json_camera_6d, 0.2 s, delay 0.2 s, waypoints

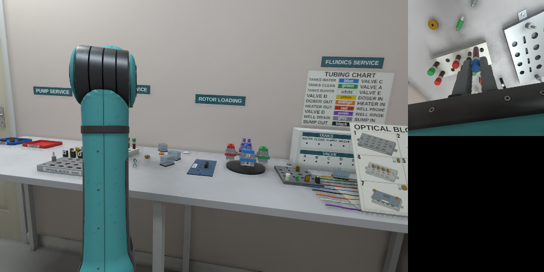R -392 -62 954, -5 98 17, -36 14 -92, 14. Base. Camera 312, 5 -98 -17
{"arm": {"position": [-0.392, -0.062, 0.954], "rotation": [0.930, 0.110, -0.351, -0.363, 0.136, -0.922], "gripper": 0.014}, "base": [0.000, 0.000, 0.000]}

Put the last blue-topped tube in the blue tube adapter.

{"arm": {"position": [-0.256, -0.066, 0.937], "rotation": [0.925, 0.111, -0.363, -0.376, 0.135, -0.917], "gripper": 0.011}, "base": [0.000, 0.000, 0.000]}
